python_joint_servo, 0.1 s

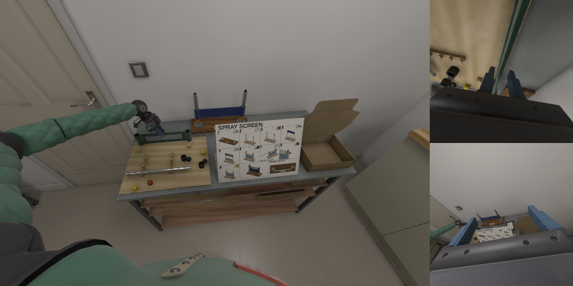R joints 31 63 34 124 -88 87 17, 538 -536 1616, 86 41 -31, 39 -91 -12, 110. L joints 58 60 -77 86 94 -60 -56, 800 439 892, 9 -36 -93, 97 25 0, 29. Torso joints 842. Base. Head 8 48. Camera 139 10 1599, 66 9 -75, 14 -99 0
right.servo_j([0.539, 1.107, 0.599, 2.170, -1.539, 1.521, 0.292])
right.gripper.move(0.110)
left.servo_j([1.006, 1.047, -1.340, 1.500, 1.636, -1.053, -0.986])
left.gripper.move(0.029)
torso.move(0.842)
base.move(0.000, 0.000, 0.000)
head.move(0.141, 0.837)

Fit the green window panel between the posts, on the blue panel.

right.servo_j([0.539, 1.107, 0.601, 2.171, -1.538, 1.522, 0.292])
left.servo_j([0.986, 1.031, -1.341, 1.480, 1.628, -1.034, -0.993])
head.move(0.138, 0.837)
